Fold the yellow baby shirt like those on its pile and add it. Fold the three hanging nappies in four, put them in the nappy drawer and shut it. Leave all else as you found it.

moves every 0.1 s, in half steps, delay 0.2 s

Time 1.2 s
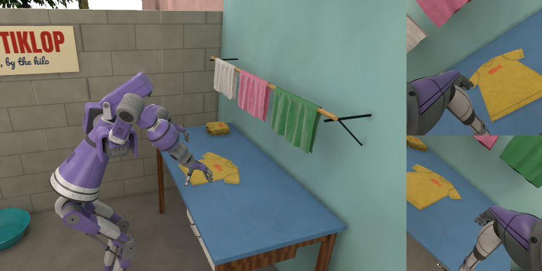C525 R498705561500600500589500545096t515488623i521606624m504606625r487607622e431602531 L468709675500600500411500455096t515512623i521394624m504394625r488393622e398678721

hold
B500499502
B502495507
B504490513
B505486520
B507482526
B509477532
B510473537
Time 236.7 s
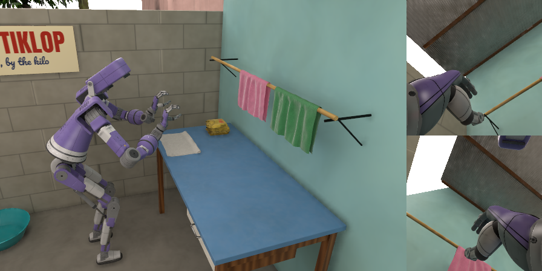C525 R468670711591474531475403492043t515518625i521576626m504576626r487577622e405713627 L444670779591474532524597508043t515483625i521424625m504424626r487423622e342713805

B522470501
B524467501
B525466500
B526464500
B527463500
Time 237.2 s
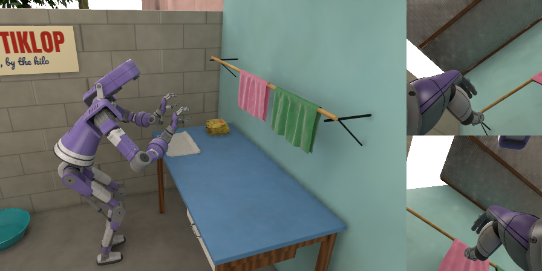C525 R486670699591474531476403492043t515518625i521576626m504576626r487577622e422713615 L462670767591475532524597508043t515483625i521424625m504424626r487423622e360713794

B529462500
B529461500
B529461500
B529460500
B529461500
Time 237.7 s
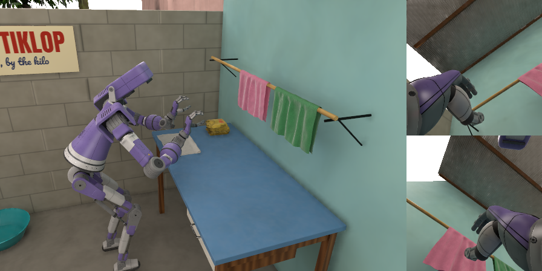C525 R505670686591474531476403492043t515518625i521576626m504576626r487577622e439713604 L481670755591475532524597508043t515483625i521424625m504424626r487423622e377713782

B529461501
B529461501
B529462500
B528463500
B527464500
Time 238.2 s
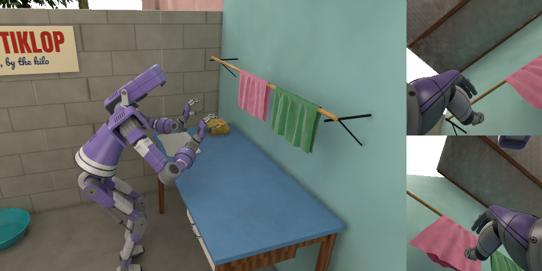C525 R529670670591474532476403492043t515518625i521576626m504576626r487577622e466713586 L505670739591475532524597508043t515483625i521424625m504424626r487423622e403713765

B525466500
B523468500
B522470500
B521471500
B520474500
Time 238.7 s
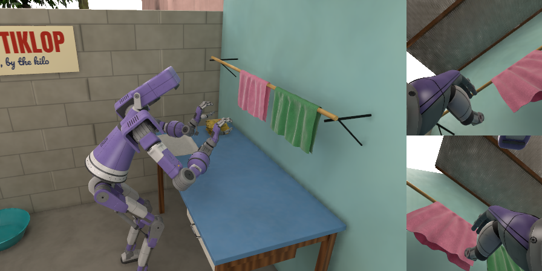C525 R546670659591474532476403492043t515518625i521576626m504576626r487577622e481713576 L522670727591475532524597508043t515483625i521424625m504424626r487423622e418713754

B518476501
B515480501
B513483500
B511485500
B508488500
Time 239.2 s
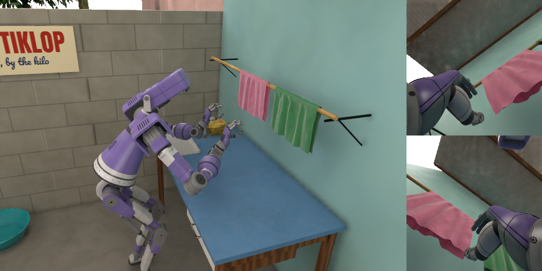C525 R559670650591474532476403492043t515518625i521576626m504576626r487577622e495713567 L535670718591475532524597508043t515483625i521424625m504424626r487423622e432713745

B506491500
B504495500
hold
hold
hold
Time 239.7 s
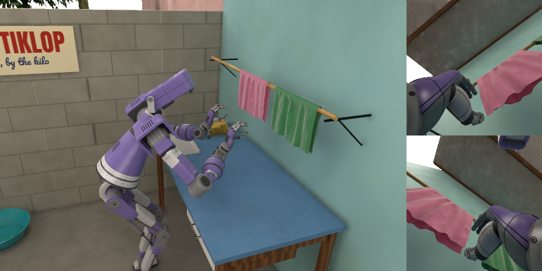C525 R564670647591474532476403492043t515518625i521576626m504576626r487577622e501713562 L540670715591475532524597508043t515483625i521424625m504424626r487423622e438713741

hold
hold
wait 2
R503500500500500497500t500501500i500499500m500499500r500499500 L504500502500500497500t500499500i500501500m500501500r500501500
R507500502502500496500 L510500503502500496500
R514500505504500492500 L518502504504500492500
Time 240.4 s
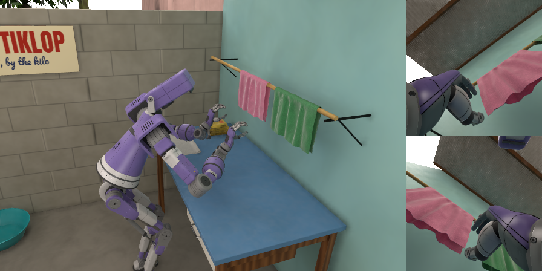C525 R564670647591474532475403492043t515518625i521576626m504576626r487577622e501713563 L540670715591474532524597508043t515483625i521424625m504424626r487423622e438713741

R519498505504500489500 L525502506504500489500
R523498507505500486500 L530504507505500486500
R526498508506500485500 L533502507506500485500
R527498509506500485500 L535502509506500485500
R526496508506500485500 L535502509506500485500
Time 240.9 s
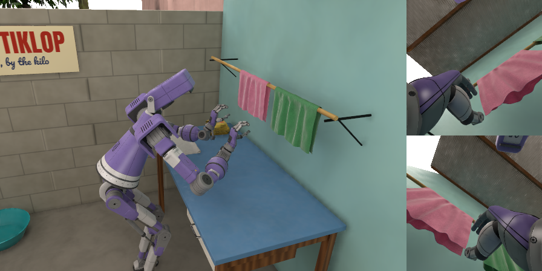C525 R569670648588464531466407488042t515519625i521575626m504575625r487576622e505712568 L546670716588464531534593512042t515482625i521425625m504425626r487424622e446713737

R523498507505500486500 L530502507505502486500
R520500507503500488500 L528502506503502488500
R515498506503500490500 L519502505504500492500
R510498503 L512500503502500496500
R504498502500500497500 L506500501500500497500
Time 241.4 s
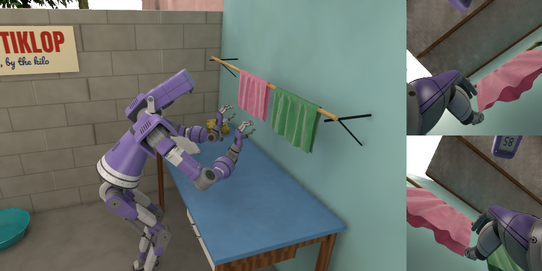C525 R575669650583451529454413484042t515519625i521575626m504575625r487576622e509711576 L554670718583452528546587516042t515482625i521425625m504425626r487424622e456711732

hold
L500500500
hold
hold
R506500501 L504498502
R512498503 L508496501
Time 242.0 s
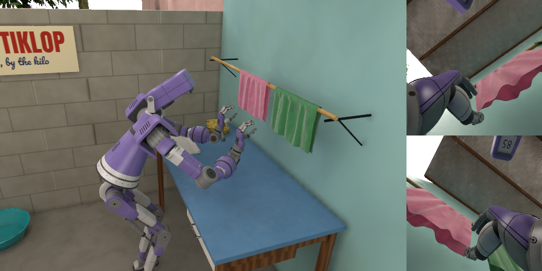C525 R576668650582450529452414484042t515519625i521575626m504575625r487576622e509711577 L555670718582450528547587516042t515482625i521425625m504425626r487424622e457711732

R519494508 L514494502
R526492510501502502500 L518492504
R527488512 L521488504
R527488512 L521486504
R523486510 L517486502
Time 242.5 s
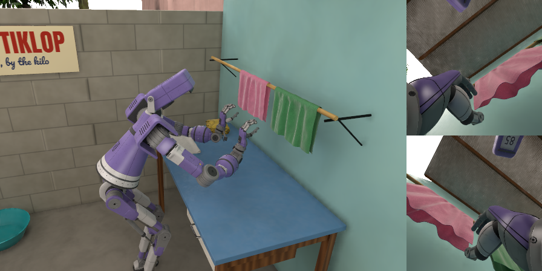C525 R581666652582450528453413483042t515519625i521575626m504575625r487576622e511709582 L559668719582450528547587516042t515482625i521425625m504425626r487424622e460709730

R518488507 L511486501
R512486503 L507484502
R507484502 L504484502
R504480502 L503482500
R503478500 L501480502
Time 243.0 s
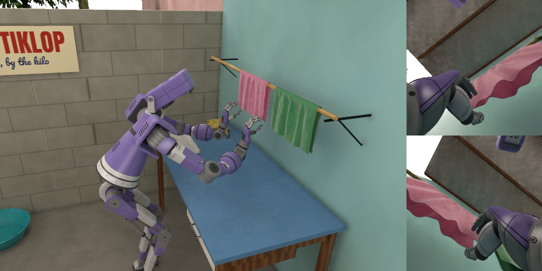C525 R585663654582450528453413483042t515519625i521575626m504575625r487576622e513707585 L562664720582450528547587516042t515482625i521425625m504425626r487424622e463707729

R503478500 L500478500
R501480502 L500480500
R501482502 L501484502
R501486502 L500486500
R499490498 L499490498
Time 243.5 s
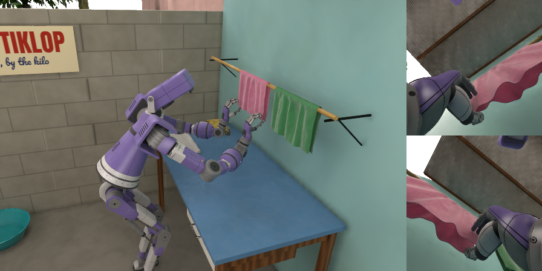C525 R586657654582450528453413483042t515519625i521575626m504575625r487576622e514705585 L562659720582450528547587516042t515482625i521425625m504425626r487424622e463706731

R496492498 L495492496
R496494498 L493494498
R496496498 L492498499
L494500499
hold
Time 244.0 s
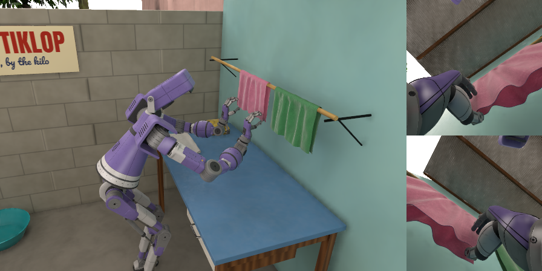C525 R585655654582450528453413483042t515519625i521575626m504575625r487576622e515704584 L561657719582450528547587516042t515482625i521425625m504425626r487424622e463705731

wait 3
Rt500503500i500497500m500497500r500497500 Lt500497500i500502500m500503500r500503500
Rt500506499i500496499m500498499 Lt500495499m500502499r500506500
Rt500502500i500498500m500498500 Lt500487498i499506499m500504499r500506500
Lt500498500i500501500m500501500r500502500
Rt500501500i500499500m500498500r500497500 Lt500493499i500504500m500503500r500503500
Rt500503500i500498500m500499500r500494500 Lt500502500i500499500m500500501r500501500
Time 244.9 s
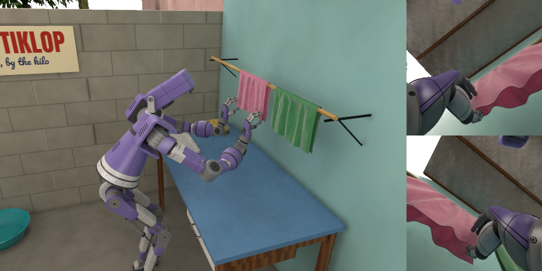C525 R585655654582450528453413484035t515523624i521572625m504573625r487573622e515704584 L561657719582450528547587516033t515475624i521428625m504428625r487430622e462706732

Rt501512498i500493499m500497499 Lt500494499i500504499m500502499r500503500
Rt500503500i500499500m500499500r500498500 Lt501489498i500507499m500504499r500503500
Rt500509498i500495499m500496499r500497500 Lt501486497i500508499m500505499
Rt499497501i500501501m500500501r500500499 Lt502480493i499512497m500507498r500502500
Rt500507498i500495499m500498499r500498500 Lt499511503i500497502m500500501r500498500
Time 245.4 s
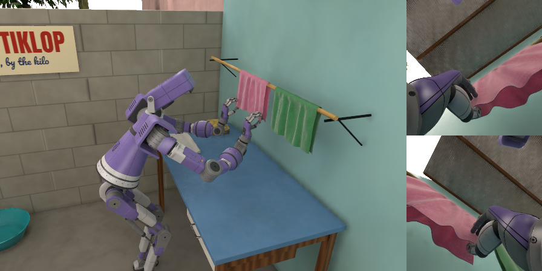C525 R585655654582450528453413484025t516529623i521568625m504570625r487567622e515704584 L561657719582450528547587516020t516468623i521433624m504431625r487433622e462706732

Rt501516495i500490497m500495498r500497500 Li500493502
Rt501515496i500491498m500495499 Lt498518505
Rt500504499i500497500m500498500 Lt499506501
Rt500495502i500502501m500500501r500498500
Rt499493503i500502501r500497500
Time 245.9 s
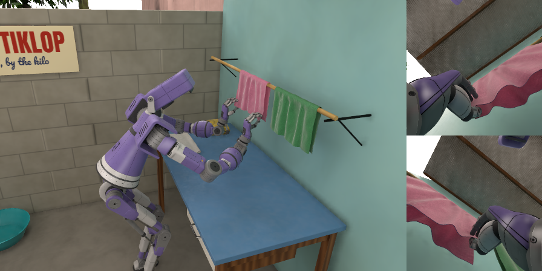C525 R585655654582450528453413484003t516544620i521559623m504565624r487563621e515704584 L561657719582450528547587516025t515473625i521433625m504433625r487432622e462706732

Rt499494503i500503501
Rt499487503i500507502m500502501r500506500
hold
hold
Rm500501500
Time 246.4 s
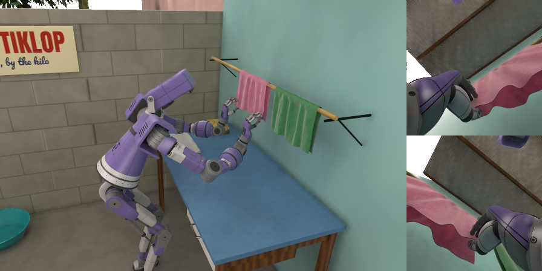C525 R585655654582450528453413484016t515534624i521563625m504565625r487562622e515704584 L561657719582450528547587516026t515474624i521433625m504433625r487432622e462706732

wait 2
Rt500502500i500498500 Lt500498500m500501500r500501500
Rt500505500i500495500m500495500r500495500 Lt500495500i500504500m500505500r500505500
hold
Rt500503499i500497499m500499500r500494500 Li500504500
Rt501514496i500491497m500497499r500493500 Lt501492498i500504499m500502499r500505500
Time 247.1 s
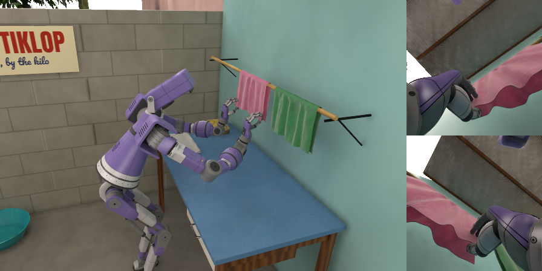C525 R585655654582450528453413484022t515528625i521565626m504566625r487566622e515704584 L561657719582450528547587516022t515472625i521434625m504435625r487434622e462706732

Rt503524491i499486495m500494497 Lt502484495i500508498m500504498r500505500
Rt504529488i499483494m500492497 Lt500501500i500501500m500500501r500503500
Rt503520490 Lt500495498i500503499m500502499r500502500
Rt503517492m500496499r500499500 Lt501486494i500508497m500505498r500502500
Rt503517491i500485494m501496499r500498500 Lt503475489i499514495m500508497
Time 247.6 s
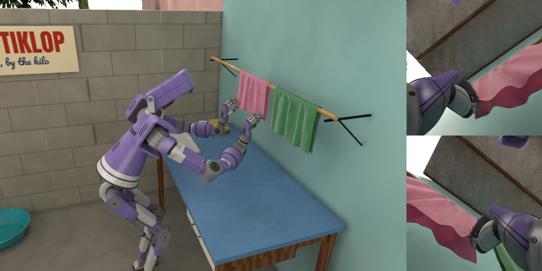C525 R585655654582450528453413484000t515546620i520556624m504557623r487557622e515704584 L561657719582450528547587516006t516462623i521441624m504439625r487441622e462706732

Rt503518491i500484494m501495499r500497500
Rt503519491 Li499513495m500505498r500502500
Ri497484493m500495498r500498500 Lt503481490i500515494m501506498r500503500
Rt503520490m500494498r500498500 Li500516494
Ri498483493 Lt504481490
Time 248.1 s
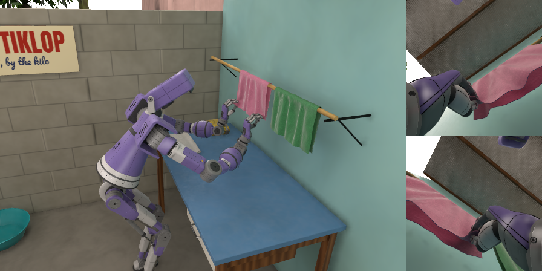C525 R585655654582450528453413484000t516547620i523555625m505557624r487554622e515704584 L561657719582450528547587516000t515454620i520442624m504444623r487444622e462706732

Lt503480490m500506497r500501500
Li499516493r500501500
Rt504521489i498483492m500493497r500499500 Li499517493m500507497
Lr500501500
Ri500482492
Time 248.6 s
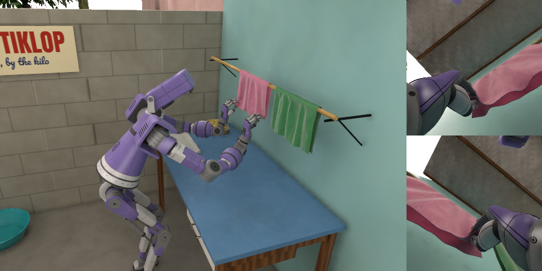C525 R585655654582450528453413484000t515546621i521555625m504556624r487552622e515704584 L561657719582450528547587516000t515453620i520442625m504445623r487446622e462706732

Lt504479489r500501500
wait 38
R496498498 L496496498
R491494495500500503500 L492492499500500503500
R483490491498500507500 L483488498498500507500
R477486487496500508500 L476482498496500508500
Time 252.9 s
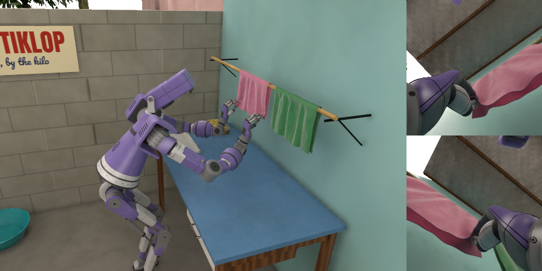C525 R585655654582450528453413483000t512546621i517555625m503556624r487551622e514704583 L561657719582450528547587516000t515453621i519443625m504446624r487447622e462706732

R472482484495500509500 L470478498496500511500
R469480483496500511500 L469476496496500511500
R468476482497500512500 L466472496496500511500
R468476482495498514500 L468472494495500514500
R468476482494498512500 L468472494495500514500
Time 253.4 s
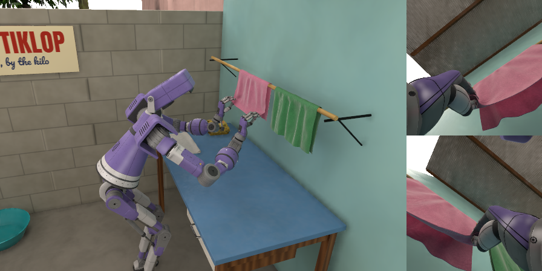C525 R578651650587459529462409487000t512547621i517555625m503556624r487551622e511706573 L553651719586459530539591513000t515453621i519442625m504446624r487447622e453707738

R471478485494500512500 L471474492495500514500
R476478488495500514500 L474474492495500514500
R476476488495500516500 L475474494494500515500
R476472488493500518500 L474472492493500518500
R476470488492500519500 L475470491493500520500
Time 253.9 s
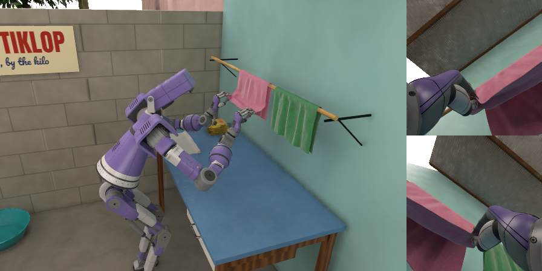C525 R571645646590471531473404490000t512547621i517555625m503556624r487551622e508706566 L546645717591471531527596509000t515453621i519442625m504446624r487447622e448708741

R474468490492500522500e510470480 L474466490492500522500
R475468491493502523500e515464483 L475468491492500522500
R477470493493500523500 L477470493493500523500
R477470493493500523500 L477470493493500523500
R478472494492500522500 L478474492492500522500e512454519
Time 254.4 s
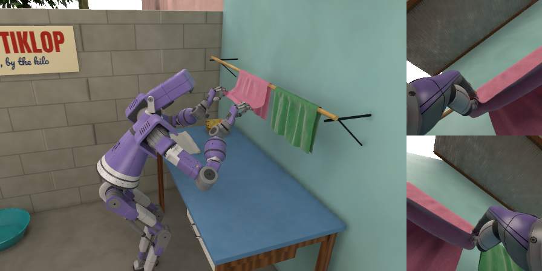C525 R564638643594491532491400497000t512547620i517555625m503557624r487551622e509701561 L540638715594491533509600502000t515453620i519442625m504446624r487447622e447703745

R482474496493500520500 L483476491493500520500t504480490
R486478495493500518500 L485478494493500518500
R488482497494500515500 L486482495494500515500i500518493r500501500
R490486497496500511500 L490486497496500511500m501508497
R493492498498500507500 L495490496499500506500i501519492
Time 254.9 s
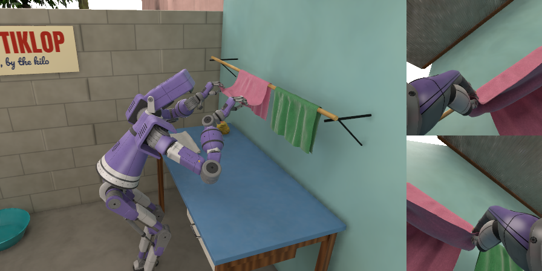C525 R559631642594512532512401504000t513547620i517555625m503557624r487551622e515689560 L534631713594513532488599495000t515452621i519442625m504445624r487448622e451690749

R497496500 L499496498500500503500t504480489
Lt504479489i500519492r500501500
Lm500508496
hold
hold
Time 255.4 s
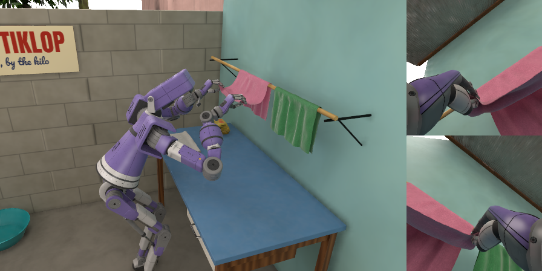C525 R557630642593517532516401506000t513547620i517555625m503557624r487551622e516687561 L533630712593517532484598494000t516452621i522443625m505446624r487449622e451689749

hold
B494500500
B484500500
B472500499
R489496496500500500500 B461500499
R492496496 B452501499
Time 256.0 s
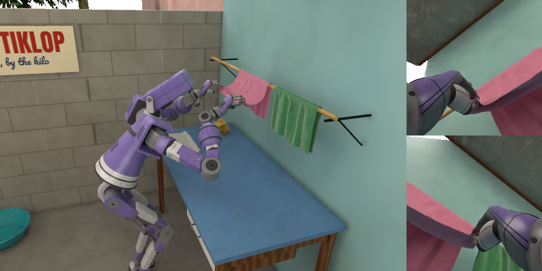C525 R554630641593517532516401506000t513547620i517555625m503557624r487551622e513687560 L530630711593518532483598494000t516452621i521442626m504447624r487449622e449689748

B445501499
B439500499
B435500499
B434501499
B434501499
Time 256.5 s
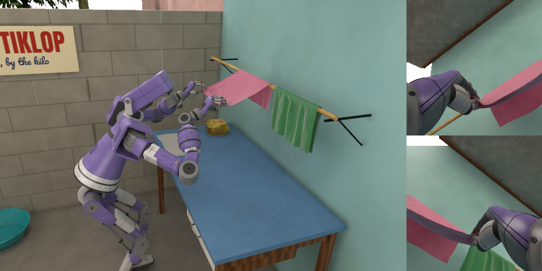C525 R523630629593517532516401506000t513547620i517555625m503557624r487551622e481687548 L499630700593517532484599494000t516452621i521442626m504447624r487449622e418689737

L500500503 B437500499
B441500499
B449500499
B457501500
B466501500
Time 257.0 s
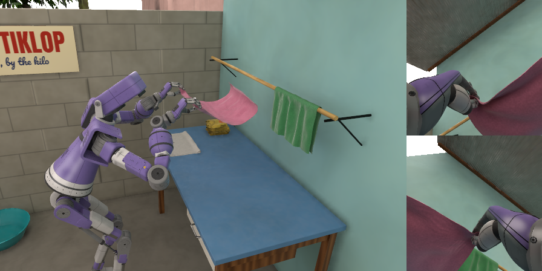C525 R494629618593517532516401505000t513547620i517555625m503557624r487551622e455687539 L470629689593517532484599495000t516452621i521442626m504447624r487449622e392689728

B477500500
B488500499
hold
hold
hold
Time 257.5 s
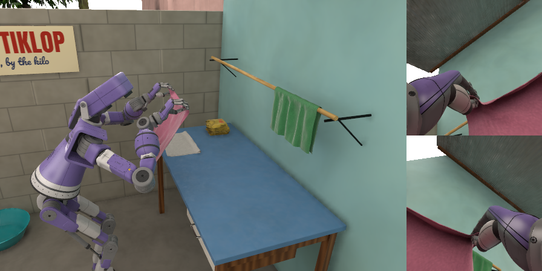C525 R481629614593517531516401505000t513547620i517555625m503557624r487551622e439687534 L457629685593517531484599495000t516452621i521442626m504447624r487449622e377689723

hold
hold
hold
hold
hold
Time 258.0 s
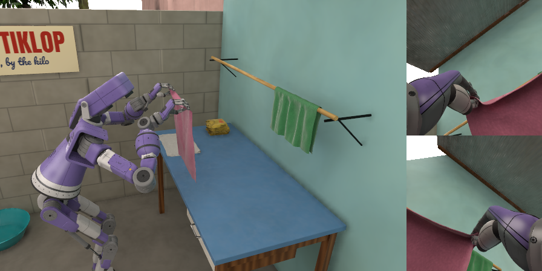C525 R482630614593517531516401505000t513547620i517555625m503557624r487551622e439687534 L458630685593517531484599495000t516452621i521442626m504447624r487449622e377689723

hold
hold
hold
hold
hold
